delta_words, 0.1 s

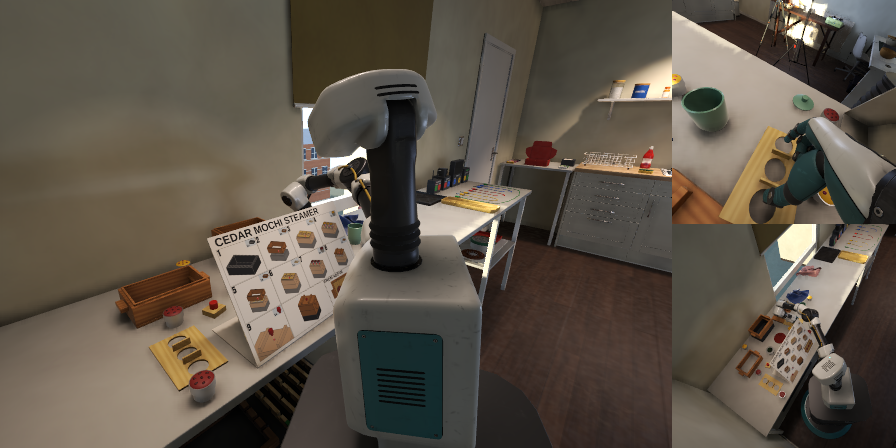R -31 457 1083, 10 93 36, 87 10 -48, 53, tips 15 0 125, 15 93 126, 6 44 74, -10 40 66, -21 39 60. Base. Camera 1399, 0 34 94, 100 -1 0

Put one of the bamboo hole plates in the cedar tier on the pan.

R down 7 near 1 tipnear 1 close 1t500501500i500500500m500500500r500500500l501500500 B500500500
